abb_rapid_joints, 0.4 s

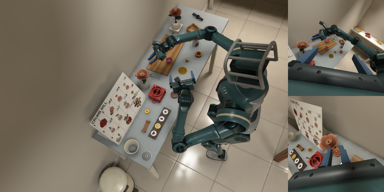R joints 72 41 -60 89 -111 56 7, 644 -142 236, 63 46 -62, 59 -81 0, 24. L joints 67 33 -21 127 -90 80 21, 374 45 439, 32 -87 -37, -92 -38 12, 110. Torso joints 424. Base. Camera 196 732 1635, 26 -38 -89, -94 -30 -15
T_ROB_R: MoveAbsJ [71.8,40.8,-60.1,89.2,-110.9,55.7,7.4], vmax, fine, tool0;
T_ROB_R: g_MoveTo 24.2;
T_ROB_L: MoveAbsJ [67.3,32.6,-20.7,127.1,-89.9,80.2,21.2], vmax, fine, tool0;
T_ROB_L: g_MoveTo 110.0;
Set_torso [424.4];
Set_base [0.0,0.0,0.0];

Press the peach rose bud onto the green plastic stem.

T_ROB_R: MoveAbsJ [73.2,34.0,-60.5,82.4,-105.4,55.6,-2.7], vmax, fine, tool0;
T_ROB_R: g_MoveTo 15.4;
